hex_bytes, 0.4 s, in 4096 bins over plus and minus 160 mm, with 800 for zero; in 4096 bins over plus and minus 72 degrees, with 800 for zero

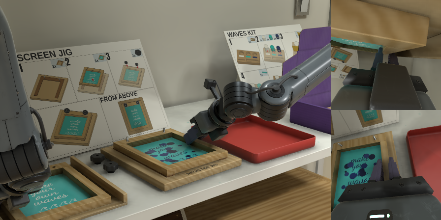R 70 406 1161, -46 65 61, 79 0 61, 19. L -330 424 856, -46 60 65, -82 0 -57, 19. Base. Camera 450, 0 27 96, 100 1 0

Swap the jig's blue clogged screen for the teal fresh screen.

8B1800774800800800FF574C80077E800800800FFF800800800
